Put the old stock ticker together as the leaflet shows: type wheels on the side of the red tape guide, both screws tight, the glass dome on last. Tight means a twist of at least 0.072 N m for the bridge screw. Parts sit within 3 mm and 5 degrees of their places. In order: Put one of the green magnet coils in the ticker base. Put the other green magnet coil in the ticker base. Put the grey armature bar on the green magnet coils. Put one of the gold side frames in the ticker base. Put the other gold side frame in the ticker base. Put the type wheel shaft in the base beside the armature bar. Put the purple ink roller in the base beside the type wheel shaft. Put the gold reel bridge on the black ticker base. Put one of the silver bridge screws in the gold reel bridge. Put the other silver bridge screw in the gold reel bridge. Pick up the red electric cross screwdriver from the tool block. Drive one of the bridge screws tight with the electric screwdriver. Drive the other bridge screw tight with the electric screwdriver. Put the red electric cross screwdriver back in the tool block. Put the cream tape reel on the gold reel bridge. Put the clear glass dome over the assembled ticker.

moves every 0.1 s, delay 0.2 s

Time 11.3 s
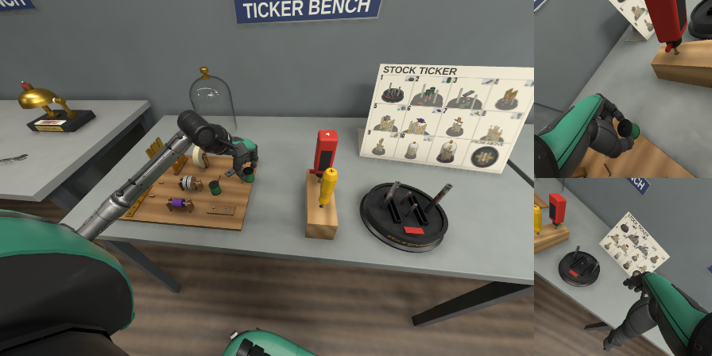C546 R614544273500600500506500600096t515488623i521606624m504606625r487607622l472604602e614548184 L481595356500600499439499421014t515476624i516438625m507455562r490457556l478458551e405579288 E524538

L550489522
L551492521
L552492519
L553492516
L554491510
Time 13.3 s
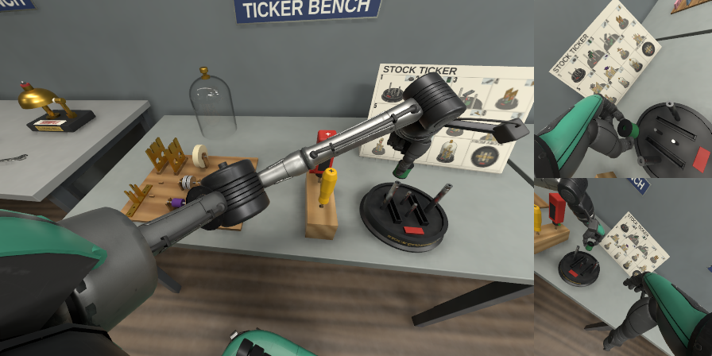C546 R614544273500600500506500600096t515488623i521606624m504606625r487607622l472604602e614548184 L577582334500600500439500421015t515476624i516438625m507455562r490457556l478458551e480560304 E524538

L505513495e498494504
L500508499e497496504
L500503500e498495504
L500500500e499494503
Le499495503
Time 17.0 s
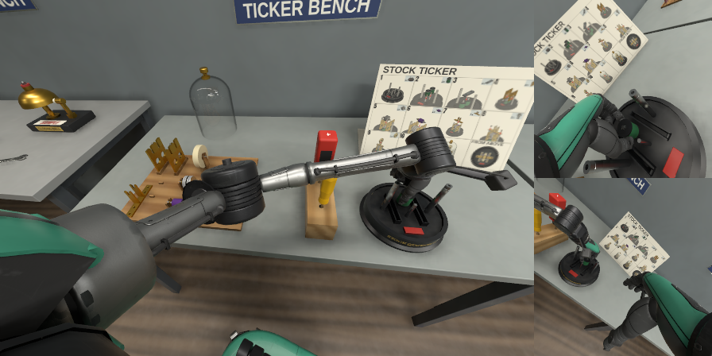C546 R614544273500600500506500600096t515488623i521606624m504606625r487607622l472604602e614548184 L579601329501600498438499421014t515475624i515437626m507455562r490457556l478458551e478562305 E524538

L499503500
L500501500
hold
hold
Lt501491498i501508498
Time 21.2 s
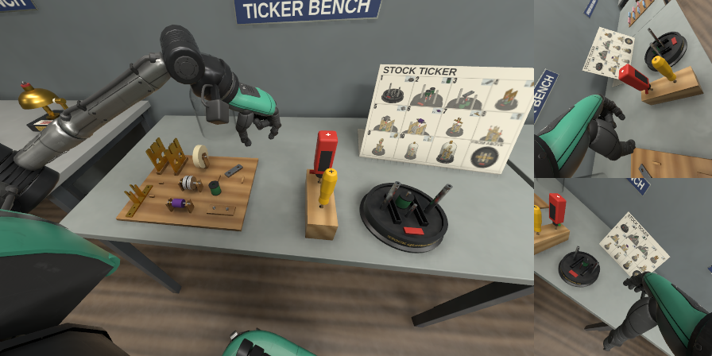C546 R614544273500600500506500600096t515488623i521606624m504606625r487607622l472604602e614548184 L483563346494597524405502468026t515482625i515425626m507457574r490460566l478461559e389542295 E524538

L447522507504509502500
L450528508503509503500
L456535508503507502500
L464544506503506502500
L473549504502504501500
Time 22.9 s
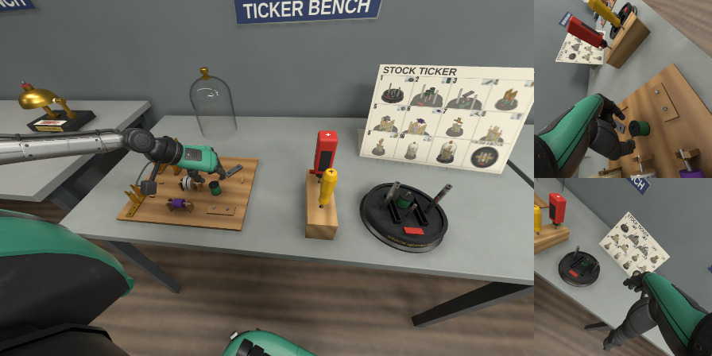C546 R614544273500600500506500600096t515488623i521606624m504606625r487607622l472604602e614548184 L449600351496594533401500486026t515482625i515425626m507457574r490460566l478461559e377522276 E524538

L503521501
L501517501
L500510500
hold
hold
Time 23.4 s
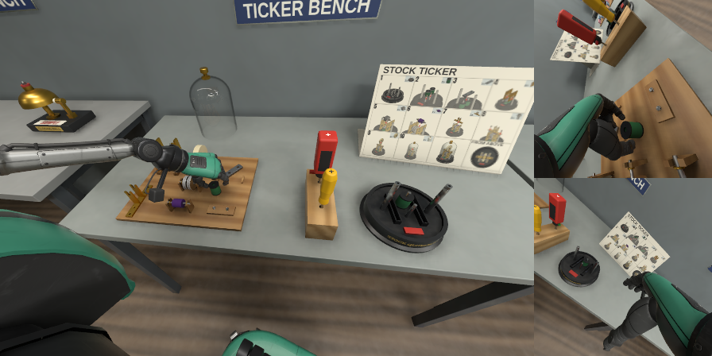C546 R614544273500600500506500600096t515488623i521606624m504606625r487607622l472604602e614548184 L450608352496594533401500486026t515482625i515425626m507457574r490460566l478461559e378526278 E524538

Lt500496500i500505500
Lt500494500i500507500
L500500500i500507500
Lt500499500i500507500
Lt500501500i500507500
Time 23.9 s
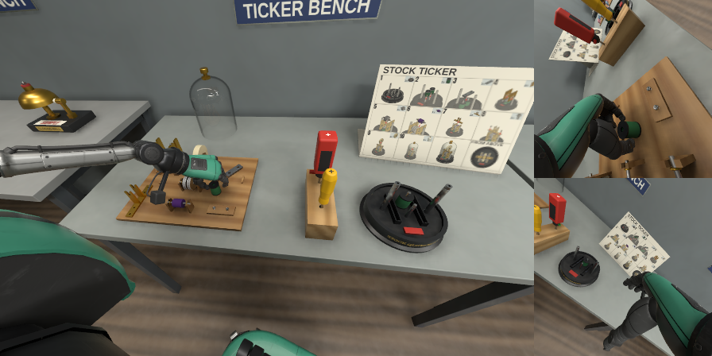C546 R614544273500600500506500600096t515488623i521606624m504606625r487607622l472604602e614548184 L450609352496594533401500486020t515478625i515430626m507457574r490460566l478461559e378526278 E524538

Li500507500
Lt500497500i500505499
Lt501490498i502509497m500500498r500500499l501500499
Lt501485497i502512496m500500497r500500497l501500497
Li502511496m500500497
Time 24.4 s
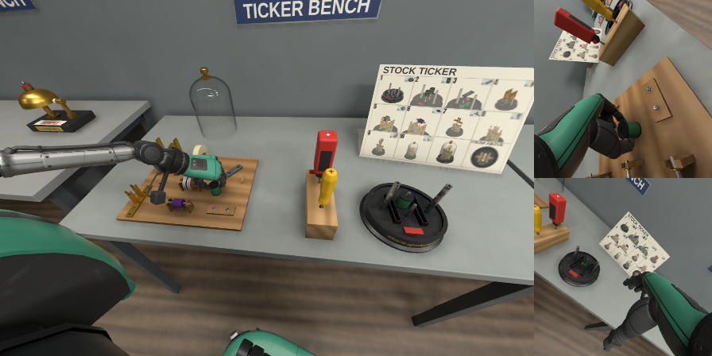C546 R614544273500600500506500600096t515488623i521606624m504606625r487607622l472604602e614548184 L450609352496594533401500486016t515478625i515438626m507457574r490460566l478461559e378526278 E524538

Lt501486497i502512496m500500497r500500497l501500497
Lt501486497i502513496m500500497r500500497
Lt501485497m500500497l500500498
Lm500500497r500500497l500500498
Lt501485496i502514495m500500497l500500498
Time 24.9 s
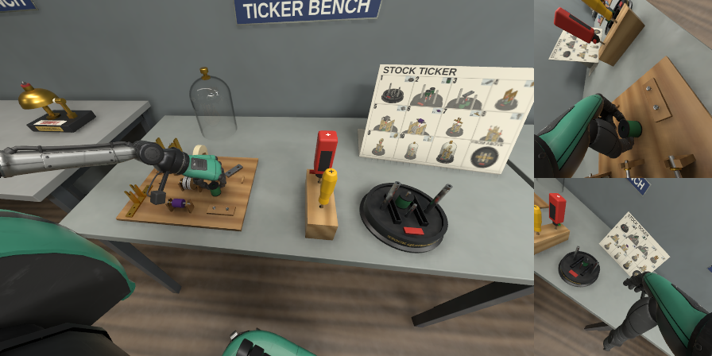C546 R614544273500600500506500600096t515488623i521606624m504606625r487607622l472604602e614548184 L450609352496594533401500486013t515476624i516439625m507456569r491460561l479461555e378526278 E524538

Lm500500497r500499497l500499498
Lt501485496i502515495m500500497l500499498
Lt501484496r499499498
Lm500499498r499499499l500499499
hold
Lt501492499i501508498
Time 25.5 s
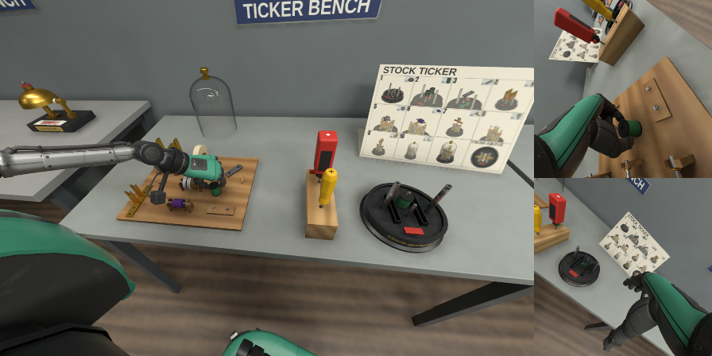C546 R614544273500600500506500600096t515488623i521606624m504606625r487607622l472604602e614548184 L450609352496594533401500486013t515475624i515439625m507455563r490459557l478459551e378526278 E524538

Lt500501500i500501500m500501501r501501500l500501500
Li500499500
Lt500501500i500499500
Lt500501500i500498500
Lt500502500i500497500
Lt500508500i500489500m500500504r499500503l501501502
Lt500507500i500489500r499501504l501501505
Lt500503500m499500506r499500506
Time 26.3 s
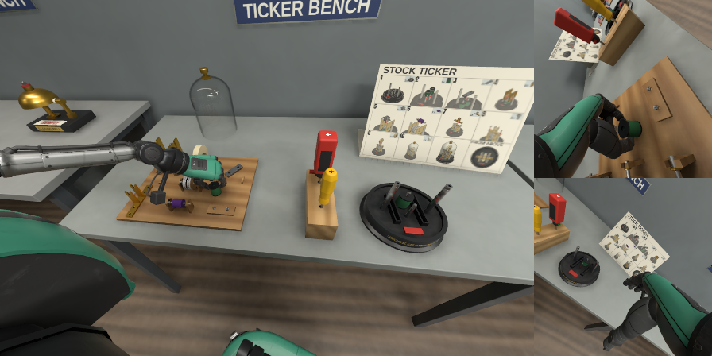C546 R614544273500600500506500600096t515488623i521606624m504606625r487607622l472604602e614548184 L450609352496594533401500486018t515479625i515435626m507456564r491460557l478460552e378526278 E524538

Lt500499500m499500506
Lt500498500m500500505r500500502l500500502
Lm500500503r500500502l500500502
Lr500500502
Lm500500501r500500502l500500502
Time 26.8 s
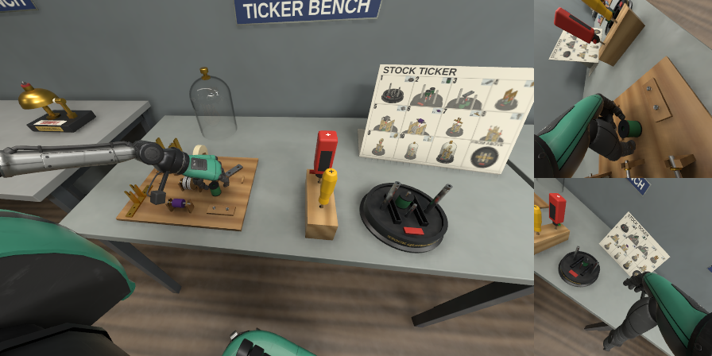C546 R614544273500600500506500600096t515488623i521606624m504606625r487607622l472604602e614548184 L450609352496594533401500486027t515482625i515425626m506457573r490460563l479461558e378526278 E524538

Lr500500502
hold
L500495500
L500487500
L500481500500501501500
L500480500
L500485499
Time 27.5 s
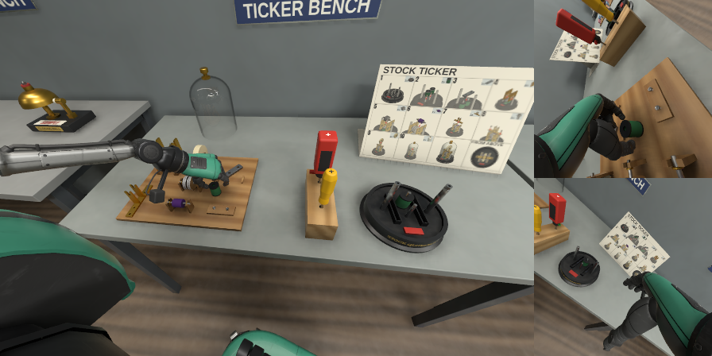C546 R614544273500600500506500600096t515488623i521606624m504606625r487607622l472604602e614548184 L450606352496594533401500487027t515482625i515424626m506457574r490460566l478461559e378525277 E524538

hold
L499498500
hold
hold
L500508499
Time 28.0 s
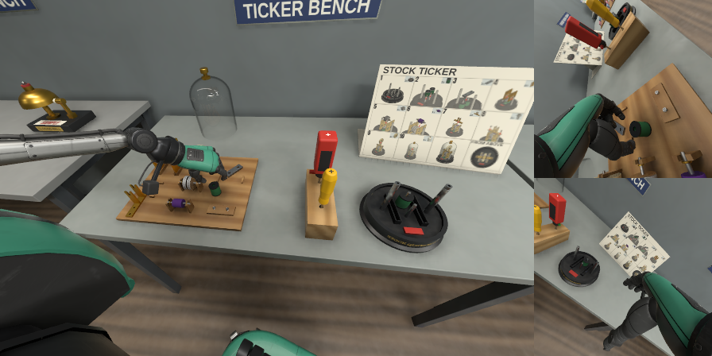C546 R614544273500600500506500600096t515488623i521606624m504606625r487607622l472604602e614548184 L450601351495594533401499487027t515482625i515424626m506457574r490460566l478461559e377523277 E524538

L500516498500499499500
L500519498
L500516499
L501509499
hold
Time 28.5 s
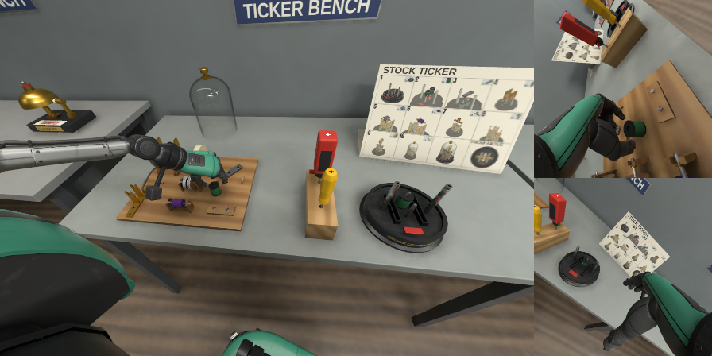C546 R614544273500600500506500600096t515488623i521606624m504606625r487607622l472604602e614548184 L450606351496594533401500486027t515482625i515424626m506457574r490460566l478461559e378525278 E524538

hold
Lt500497500i500504500
Lt500495500i500507500
Lt500495500
L500500501t500495500i500507500
